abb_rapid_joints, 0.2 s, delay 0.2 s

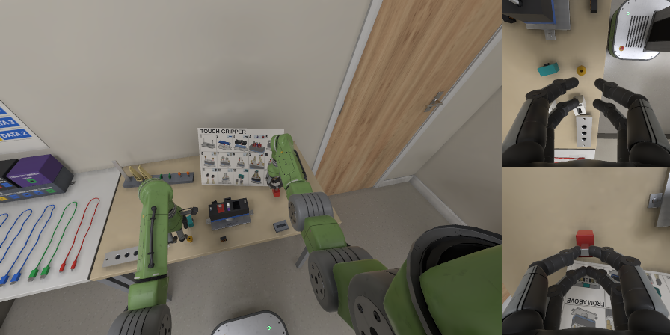R joints 5 29 34 28 144 111 51, 635 -249 85, 0 0 -100, 4 100 0, 6, tips 18 -12 145, 18 9 145, -18 5 146, -18 -5 146. L joints -3 -24 72 61 53 -139 56, 463 180 129, 0 0 -100, -100 0 0, 23, tips 18 19 146, 18 -19 147, -18 -19 147, -18 19 146. Torso joints 822. Base. Camera 113 -17 818, 66 -14 -74, -21 -98 0
T_ROB_R: MoveAbsJ [5.4,29.0,34.1,28.3,144.1,110.9,51.1], vmax, fine, tool0;
T_ROB_R: g_MoveTo 5.8;
T_ROB_R: Set_thumb [18.4,-12.4,144.9];
T_ROB_R: Set_index [18.4,9.4,144.6];
T_ROB_R: Set_middle [-18.4,4.8,145.9];
T_ROB_R: Set_ring [-18.4,-4.9,145.9];
T_ROB_L: MoveAbsJ [-2.7,-24.4,71.8,61.3,53.3,-139.2,56.2], vmax, fine, tool0;
T_ROB_L: g_MoveTo 22.5;
T_ROB_L: Set_thumb [18.2,19.3,146.4];
T_ROB_L: Set_index [18.4,-19.3,147.0];
T_ROB_L: Set_middle [-18.4,-18.9,146.9];
T_ROB_L: Set_ring [-18.4,18.8,146.3];
Set_torso [822.0];
Set_base [0.0,0.0,0.0];

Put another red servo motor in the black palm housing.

T_ROB_R: MoveAbsJ [1.4,22.3,48.2,30.7,135.4,125.6,46.3], vmax, fine, tool0;
T_ROB_R: g_MoveTo 0.0;
T_ROB_R: Set_thumb [18.4,6.4,135.1];
T_ROB_R: Set_index [18.4,-17.5,129.5];
T_ROB_R: Set_middle [-18.4,-25.3,126.4];
T_ROB_R: Set_ring [-18.4,25.2,126.4];
T_ROB_L: g_MoveTo 22.6;
T_ROB_L: Set_thumb [18.2,20.0,146.5];
T_ROB_L: Set_index [18.4,-19.3,147.3];
T_ROB_L: Set_middle [-18.4,-18.8,147.0];
T_ROB_L: Set_ring [-18.4,18.9,146.3];
Set_base [-0.1,0.0,0.0];
